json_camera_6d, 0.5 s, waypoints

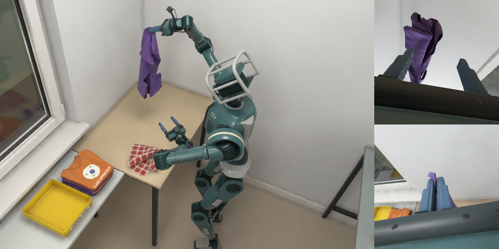R -192 -508 1834, -92 7 38, 25 -64 73, 5. L -122 -18 2034, -59 -72 36, -79 42 -45, 77. Base. Camera 1649, 7 -71 -70
{"right": {"position": [-0.192, -0.508, 1.834], "rotation": [-0.289, -0.767, -0.573, 0.249, -0.638, 0.729], "gripper": 0.005}, "left": {"position": [-0.122, -0.018, 2.034], "rotation": [-0.171, 0.548, 0.819, -0.788, 0.424, -0.448], "gripper": 0.077}, "base": [0.000, 0.000, 0.000]}

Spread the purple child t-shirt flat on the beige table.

{"right": {"position": [-0.188, -0.507, 1.830], "rotation": [-0.289, -0.767, -0.572, 0.249, -0.637, 0.729], "gripper": 0.006}, "left": {"position": [-0.120, -0.022, 2.037], "rotation": [-0.217, 0.534, 0.817, -0.794, 0.390, -0.466], "gripper": 0.077}, "base": [0.000, 0.000, 0.000]}
